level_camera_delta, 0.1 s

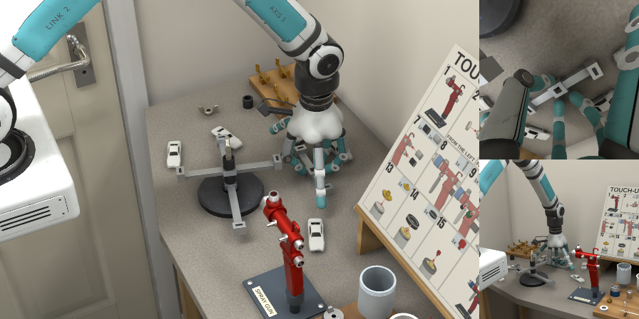R 97 1009 1124, 0 100 0, 94 1 34, 33, tips 0 -24 146, 113 -37 129, 14 20 147, -14 19 146, -111 -36 131. Base. Camera 1030, -3 66 75, 100 4 0

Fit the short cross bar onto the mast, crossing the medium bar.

R500508500500500500501t500500500i500500500m500500500r500500500l497499497 B500500500
